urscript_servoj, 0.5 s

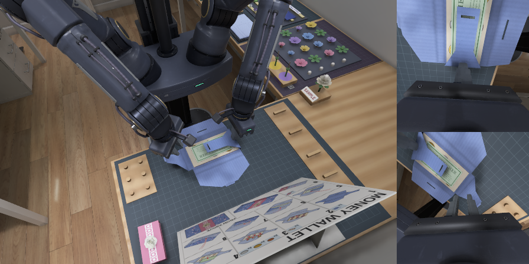R joints -2 38 7 106 -18 45 -21, 431 -116 90, -9 19 -98, 69 -70 -20, 20. L joints -7 47 6 109 -37 33 -46, 429 89 27, 0 -10 -100, -100 -1 0, 0. Torso joints 524. Base. Camera 799 -152 694, -54 16 -82, 38 92 -7
servoj([-0.0351, 0.6593, 0.1274, 1.8448, -0.3141, 0.7800, -0.3723]) # right
rq_move(209) # right
servoj([-0.1182, 0.8254, 0.1103, 1.8965, -0.6413, 0.5711, -0.7948]) # left
rq_move(255) # left
set_torso([0.524])
set_base([0.000, 0.000, 0.0000])

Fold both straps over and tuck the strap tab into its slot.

servoj([0.1073, 0.5972, 0.0443, 1.9107, -0.0501, 0.6468, -0.0839]) # right
servoj([-0.1167, 0.8316, 0.1078, 1.8954, -0.6443, 0.5636, -0.7948]) # left
set_base([0.000, 0.000, 0.0002])
